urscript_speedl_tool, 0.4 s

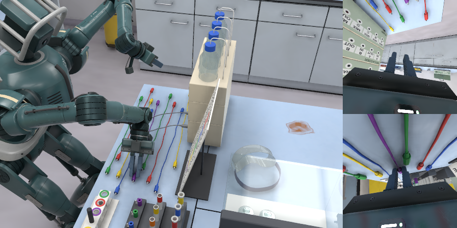R -130 1032 922, -11 71 -70, 99 -1 -16, 13. L -57 849 1364, 55 70 45, -62 -1 78, 20. Base. Camera 1048, 0 64 77, 100 0 0

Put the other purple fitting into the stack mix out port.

speedl(in_tool([-0.020, 0.001, -0.016, 0.00, 0.00, 0.00]), a=5) # right
rq_move(255) # right
speedl(in_tool([0.000, 0.000, 0.000, 0.00, 0.00, 0.00]), a=5) # left
rq_move(209) # left
set_base([0.000, 0.000, 0.000])
